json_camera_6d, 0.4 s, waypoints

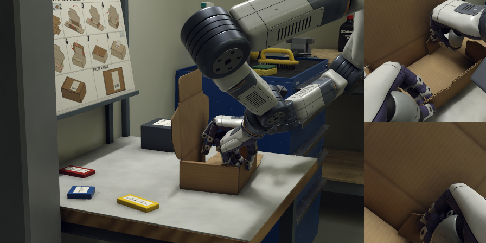R 69 79 1614, -57 78 26, -81 -59 0, 0, tips 21 44 80, 17 48 125, 6 43 74, -10 40 66, -22 39 60. L 153 108 1472, 23 83 51, 83 10 -54, 0, tips 16 -40 124, 22 -54 125, 5 -51 125, -12 -47 121, -27 -52 110. Base. Camera 477, 1 -98 -22
{"right": {"position": [0.069, 0.079, 1.614], "rotation": [-0.155, 0.209, -0.965, -0.806, -0.592, 0.001], "gripper": 0.000, "thumb": [0.021, 0.044, 0.080], "index": [0.017, 0.048, 0.125], "middle": [0.006, 0.043, 0.074], "ring": [-0.010, 0.040, 0.066], "little": [-0.022, 0.039, 0.060]}, "left": {"position": [0.153, 0.108, 1.472], "rotation": [0.501, -0.550, 0.668, 0.835, 0.103, -0.541], "gripper": 0.000, "thumb": [0.016, -0.040, 0.124], "index": [0.022, -0.054, 0.125], "middle": [0.005, -0.051, 0.125], "ring": [-0.012, -0.047, 0.121], "little": [-0.027, -0.052, 0.110]}, "base": [0.000, 0.000, 0.000]}

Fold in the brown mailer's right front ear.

{"right": {"position": [0.096, 0.074, 1.623], "rotation": [0.121, 0.213, -0.969, -0.839, -0.500, -0.215], "gripper": 0.000, "thumb": [0.021, 0.045, 0.080], "index": [0.016, 0.049, 0.125], "middle": [0.007, 0.044, 0.075], "ring": [-0.010, 0.040, 0.066], "little": [-0.022, 0.038, 0.060]}, "left": {"position": [0.155, 0.113, 1.471], "rotation": [0.495, -0.559, 0.665, 0.834, 0.092, -0.544], "gripper": 0.000, "thumb": [0.013, -0.065, 0.112], "index": [0.020, -0.041, 0.120], "middle": [0.005, -0.040, 0.119], "ring": [-0.012, -0.044, 0.120], "little": [-0.037, -0.050, 0.109]}, "base": [0.000, 0.000, 0.000]}
